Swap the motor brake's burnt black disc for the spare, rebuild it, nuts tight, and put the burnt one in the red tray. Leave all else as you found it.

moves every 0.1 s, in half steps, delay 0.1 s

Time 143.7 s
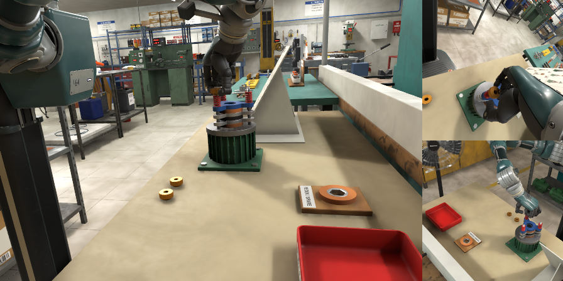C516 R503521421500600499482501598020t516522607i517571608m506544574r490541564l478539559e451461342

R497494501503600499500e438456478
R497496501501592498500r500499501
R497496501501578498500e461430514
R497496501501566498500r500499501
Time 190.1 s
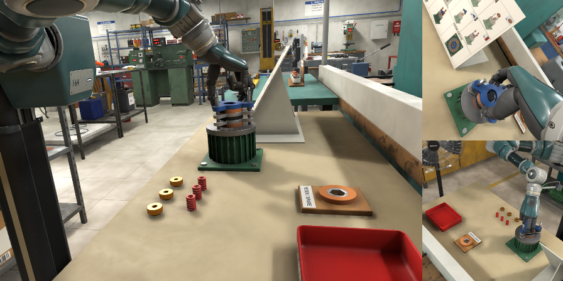C516 R510526431500600500592500538054t515512625i524581626m506582625r490541566l478539560e457472344

Rt502532493i499490498m499484496r500500497
Rt503534492i499487498m499483496l501500497
Rt503535490i499484497m499480495r500500497l501500497
Rm500479495r500500497
Rr500500497l500500498
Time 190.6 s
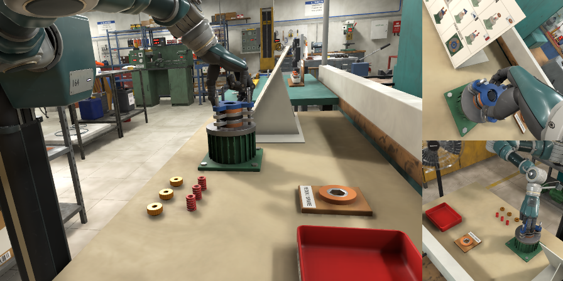C516 R509526431500600500592500539051t515514624i524579625m506582625r490540562l479540556e457472344

Rt503535491r500500497l500500498
hold
R499494504m499481496r500501497l500501498
R499470504e496482501
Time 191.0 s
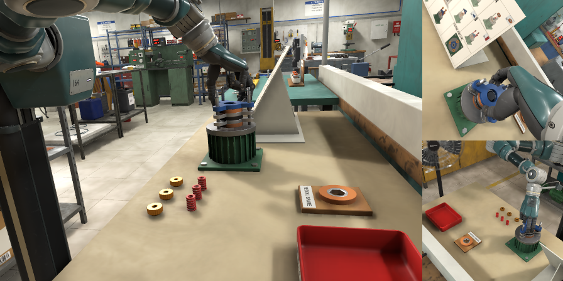C516 R510526431500600500592500538051t515514624i524579625m507581625r490540559l479540554e457472344

R499444502e490470499
R499428502t503536491r499501499l500501499e489468500
R501430498e488474498
R502442477e476484485
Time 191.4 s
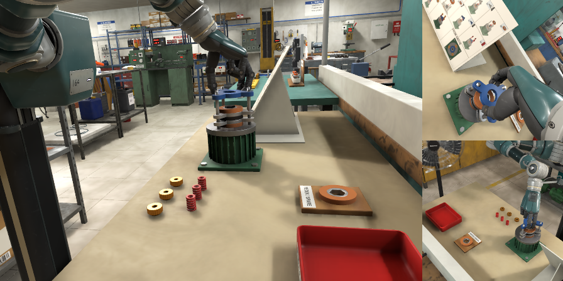C516 R510516431500600500592500539051t515514624i524579625m507581626r490542557l478541552e456466344

R502458452m499480495r500501499l500501499e460500469
R502480418e440518453
R503494395e428530447
R505504385e419534446
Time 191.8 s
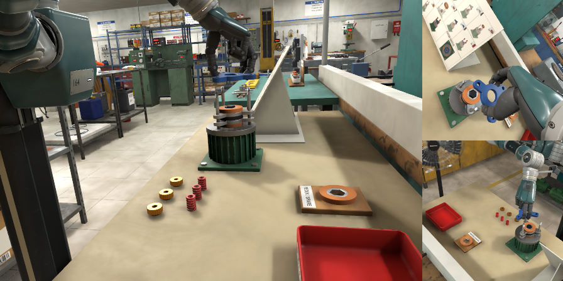C516 R511509418500600500592500538051t516514624i525579625m506581626r490543556l478542551e444468335

R505506385
R504514387
R505524391
R502550403
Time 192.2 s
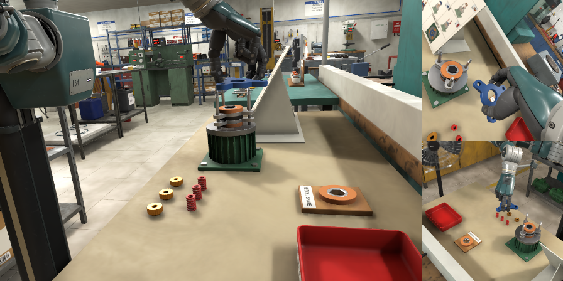C516 R512512394500600500592500538051t516514624i525579625m505581626r490543556l478542551e429476327

R503574420
R499596442
R499606461
R497612480e492518499
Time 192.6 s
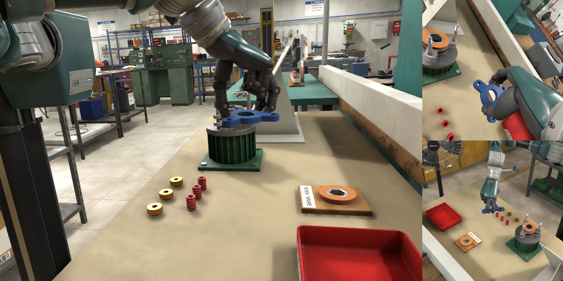C516 R513528378500600500592500538051t516514624i525579625m505581626r490543556l478542551e422483324

R497612490t501535491
R498604499
R497590501
R497554501
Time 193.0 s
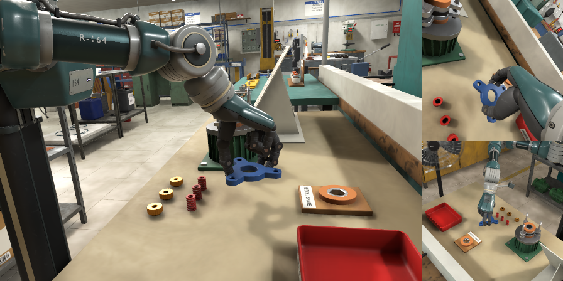C516 R514551376500600500592500538051t515514624i525579625m505581626r490543556l478542551e423486325

R497520503
R497500503
hold
hold
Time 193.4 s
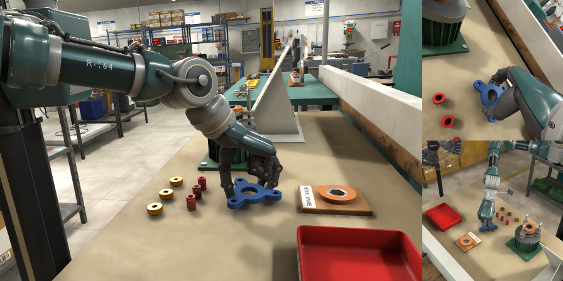C516 R514556376500600500592500538051t515514624i525579625m505581626r490543556l478542551e423487325

hold
R499500504
R498506506
R498516506
R497524503t501527494i498489498m501485496
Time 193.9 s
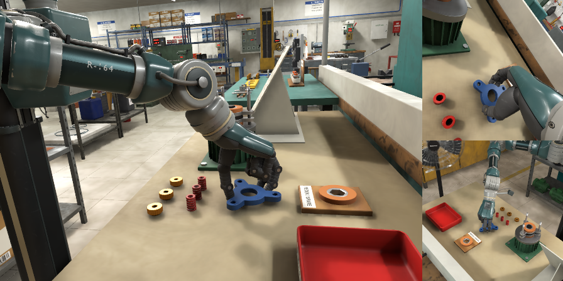C516 R514558376500600501592500538051t515514624i525579625m505581626r490543556l478542551e424487325

R497516503t500509499i499496500m500495499
R497510503499502502500t500500499i500501500m500501501
Rt500499500i500502500m500502501
Rt501500500i500503500m500503501
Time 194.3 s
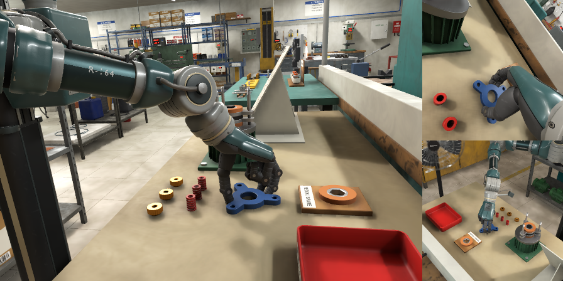C516 R514559377501600501593499537054t515510624i524578625m505581625r490543556l478542551e425488325

R496508501t500500501i500504500m500505501
Rt500496500i500507500m500509501r500499502l500499501
Rt500493500i500510500m501513501r500497503l501498504
Rm501513501r500498506l500499503
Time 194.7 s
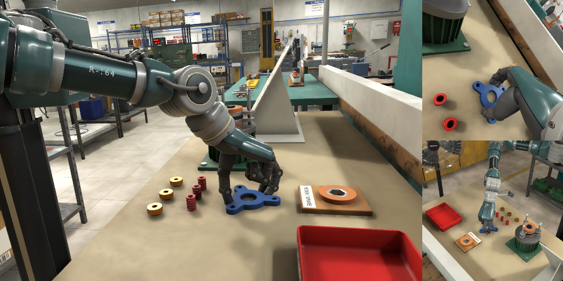C516 R514559377501600501593499537063t515507624i524586625m505584625r490541558l478541552e425488325

R496504501t500497500m501512501r500499504l501498505
R497476501t500501500i499500500m501511500r500500503l500500503
R499442502t500503500i499497500m501509500r500500502l500500503
R499410504m500499500r500500502l500500502
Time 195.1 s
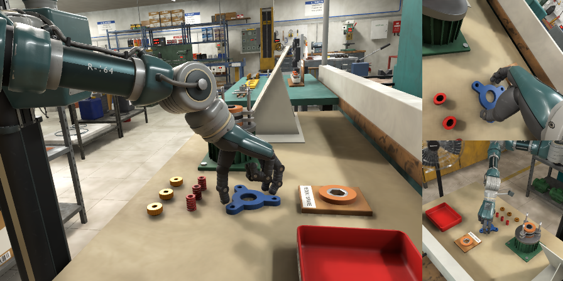C516 R514554376500600500593500537073t515505624i524589625m507597625r490540562l478540557e423487325

R497396503m500492500r500500502
R497390501m500490500r500500502
R500390506r500500502l501500501e496474501
R500394519e506472502
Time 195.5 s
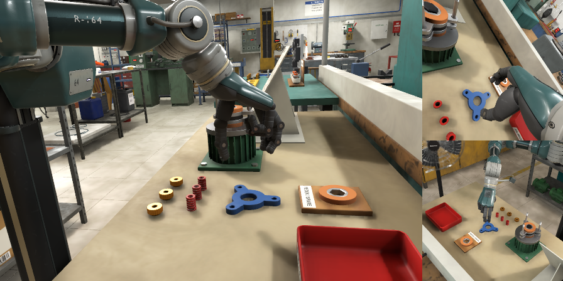C516 R513532377500600500593500537066t515506624i523587625m507588625r490540565l478540559e421483324

R499400534l500499501e517472506
R496416558e527472507
R495432579
R494452595500498500500
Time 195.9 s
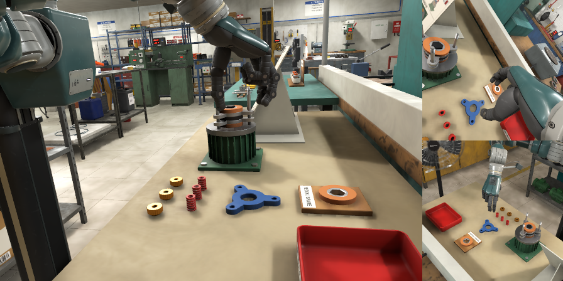C516 R513515387500600500593500538065t515507624i523587625m507587625r490540566l478539560e427477326

R493472604l501500500
R493486610e563470531
R493494610e566468536
R493496610e568470541
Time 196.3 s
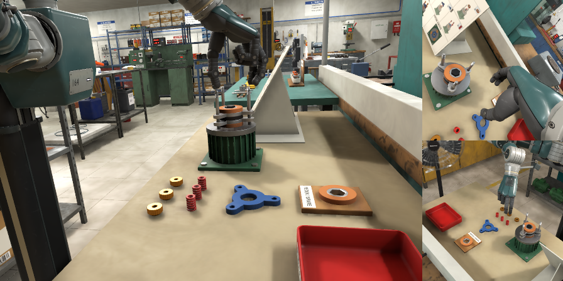C516 R511511409500600500592500538065t515507624i523587625m507587625r490540566l479539560e440470333

R492498607e569474546
R491504599e564478548
R492506582e553484542
R495506549e531492526
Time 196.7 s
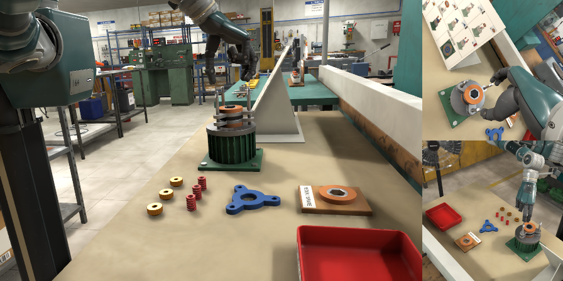C516 R510512428500600500592500538065t515507624i523587625m507587625r490540566l479539560e454465343

R497506520
hold
hold
hold
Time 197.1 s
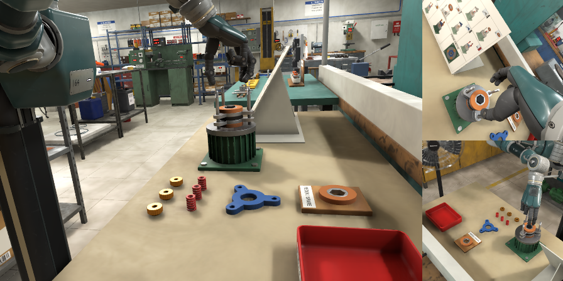C516 R510512430500600500592500538065t515507624i523587625m507587625r490540566l479539560e455465344

hold
R497522503
R497546501
R497560501
R499558502
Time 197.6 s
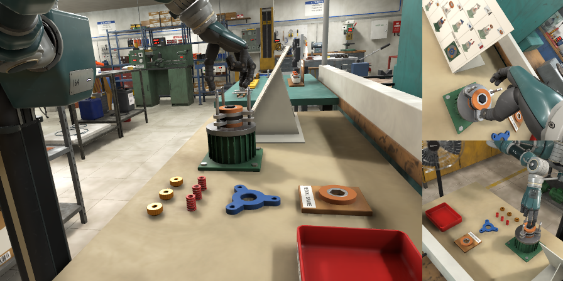C516 R510518430500600500592500538065t515507624i523587625m507587625r490540566l479539560e456468344

R497552501
R497540501
R497522501e499504497
Re498496499
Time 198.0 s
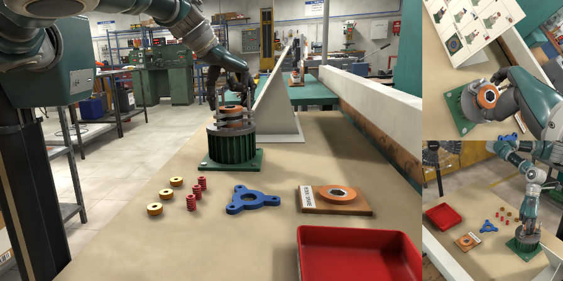C516 R510528430500600500592500538065t515507624i523587625m507587625r490540566l479539560e457472343

hold
Rt500503500i500496500m500497500
Rt500509500i500491500m500492500
Rt500501500i500497500m500495500
